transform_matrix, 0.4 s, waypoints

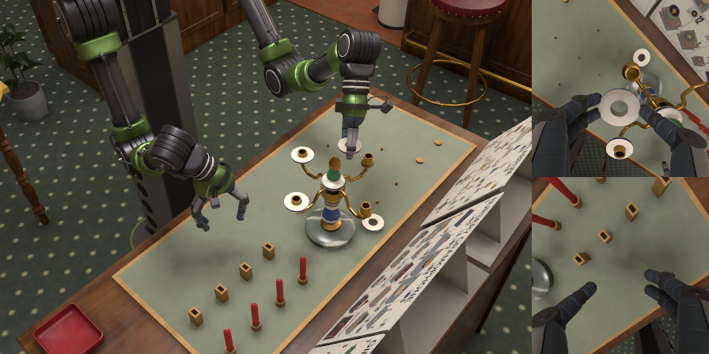R 524 -250 145, 13 -4 -99, -56 -83 -4, 65, tips 0 -42 145, 12 41 146, -12 41 146. L 642 67 236, -2 0 -100, 61 -79 -1, 48, tips 0 33 145, 12 -33 146, -12 -33 146. Base. Camera 1182 -725 1112, -50 48 -72, 72 70 -4
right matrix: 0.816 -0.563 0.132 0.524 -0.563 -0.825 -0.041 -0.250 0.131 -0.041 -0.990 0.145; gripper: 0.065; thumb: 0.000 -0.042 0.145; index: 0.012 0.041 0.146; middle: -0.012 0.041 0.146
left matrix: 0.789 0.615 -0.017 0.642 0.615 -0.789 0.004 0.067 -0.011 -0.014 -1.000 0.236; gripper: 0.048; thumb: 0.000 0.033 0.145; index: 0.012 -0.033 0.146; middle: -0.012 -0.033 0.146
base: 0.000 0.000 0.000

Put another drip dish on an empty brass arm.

right matrix: 0.816 -0.563 0.132 0.524 -0.563 -0.825 -0.040 -0.250 0.131 -0.041 -0.991 0.145; index: 0.012 0.041 0.147
left matrix: 0.842 0.539 -0.011 0.751 0.539 -0.842 0.007 -0.010 -0.005 -0.012 -1.000 0.250; gripper: 0.034; thumb: 0.000 0.020 0.142; index: 0.012 -0.022 0.145; middle: -0.012 -0.022 0.144
